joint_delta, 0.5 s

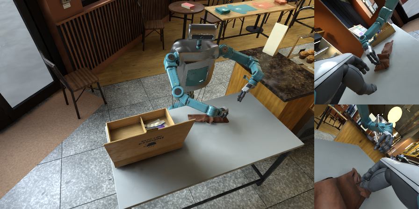R joints 76 11 -67 56 111 -65 -73, 555 43 40, -5 31 -95, -17 93 32, 0, tips 15 38 125, 22 50 126, 4 43 124. L joints 52 62 -37 112 98 -53 -31, 507 208 133, 14 -27 -95, -45 84 -31, 45, tips 15 -17 124, 21 -77 125, 4 -77 125. Torso joints 219. Base. Camera 1339 -750 1162, -68 21 -70, 31 95 -2

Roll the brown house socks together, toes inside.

R436496595420594450352500t502519493i498488495m501499499 L500500500500500500500501t500500500i500500500m500500500 B500500500
